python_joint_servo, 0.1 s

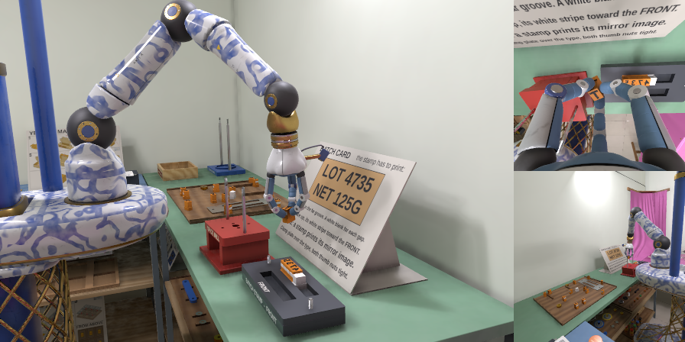R joints 7 38 -35 102 34 49 64, 473 -247 149, 8 4 -100, -56 -83 -8, 14, tips 0 -17 146, 7 6 142, -17 10 147. Torso joints 578. Base. Camera 98 -1133 422, 31 93 -18, 95 -32 -3
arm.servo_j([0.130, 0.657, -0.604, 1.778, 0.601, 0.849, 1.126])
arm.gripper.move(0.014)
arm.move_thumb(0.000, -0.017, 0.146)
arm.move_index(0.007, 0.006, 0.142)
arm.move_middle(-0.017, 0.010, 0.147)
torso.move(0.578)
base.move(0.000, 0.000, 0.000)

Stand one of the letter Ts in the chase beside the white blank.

arm.servo_j([0.253, 0.742, -0.610, 1.706, 0.677, 0.864, 1.163])
arm.gripper.move(0.000)
arm.move_thumb(0.000, -0.008, 0.142)
arm.move_index(0.006, 0.006, 0.142)
arm.move_middle(-0.008, -0.001, 0.141)
